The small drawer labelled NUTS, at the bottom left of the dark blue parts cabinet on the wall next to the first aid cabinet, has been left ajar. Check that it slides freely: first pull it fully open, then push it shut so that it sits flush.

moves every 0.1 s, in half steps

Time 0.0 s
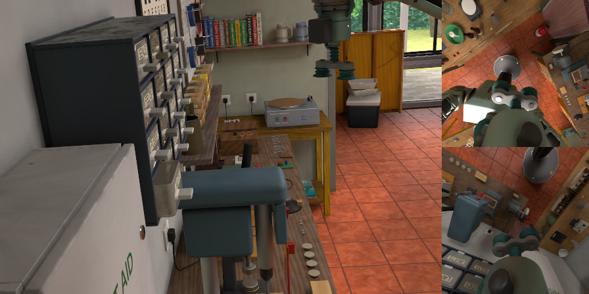C519 R541540451501600500568500426040e615530450 L618541370500600500433500574041e692532363

hold
hold
Re493504483
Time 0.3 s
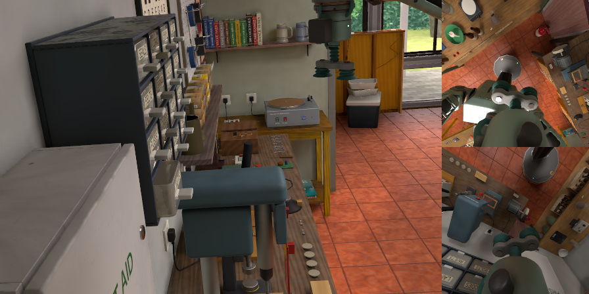C519 R541540451501600500568500426040e615530450 L618541370500600500433500574041e692532363

Re488508471
Re488508471 L500500498
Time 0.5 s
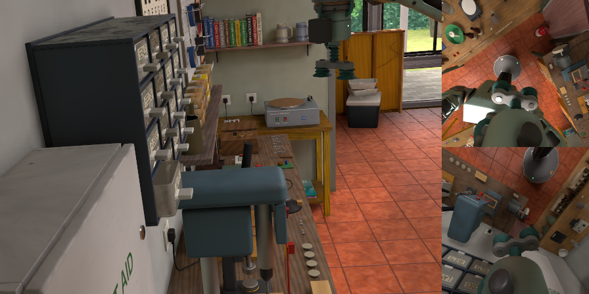C519 R541540452501600500568499426040e614531447 L618541370500600500433500574041e692532363

R496502496506496502500
R490506495512490505500
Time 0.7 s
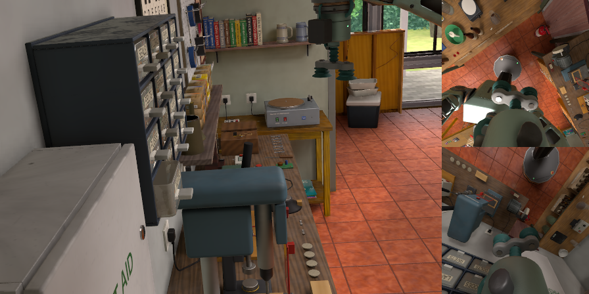C519 R541541451500600501568501427040e613531444 L618541370500600500433500574041e692532363

R481514491521480510500
R473522484529470516500
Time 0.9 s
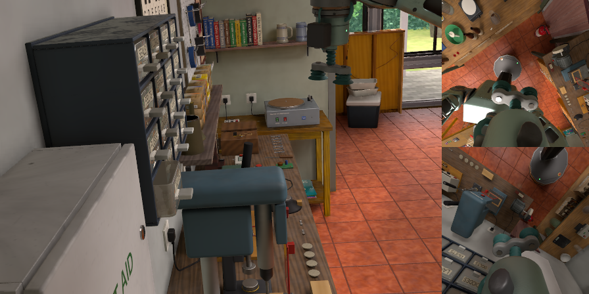C519 R539542450496600508573508432040e614532442 L618541370500600500433500574041e692532363

R466528479538462521500
R462530475542460523500
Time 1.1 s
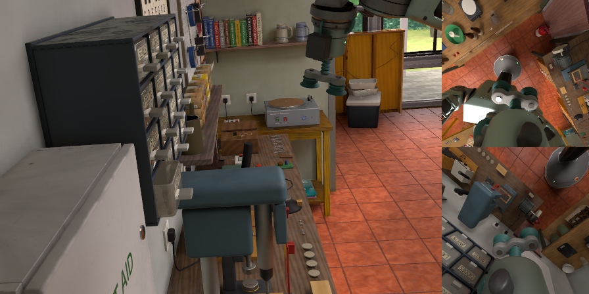C519 R535545448487597520581522445040e617532437 L618541370500600500433500574041e692532363

R460532473542458523500
R458534473542458523500
